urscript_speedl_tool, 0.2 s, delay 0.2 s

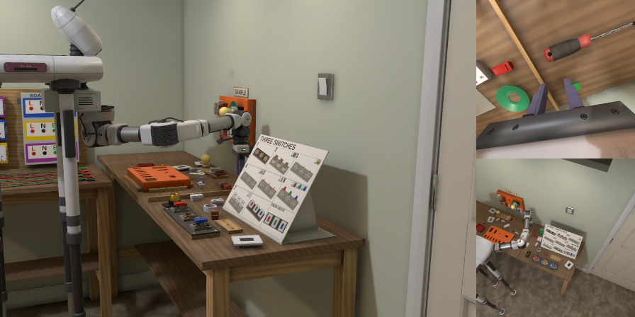R 14 420 2081, 0 100 0, -20 0 98, 33. Base. Camera 1348, 0 17 99, 100 -1 0

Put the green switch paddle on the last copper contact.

speedl(in_tool([-0.078, 0.033, 0.010, -0.01, 0.03, -0.20]), a=5)
rq_move(178)
set_base([0.000, 0.000, 0.00])
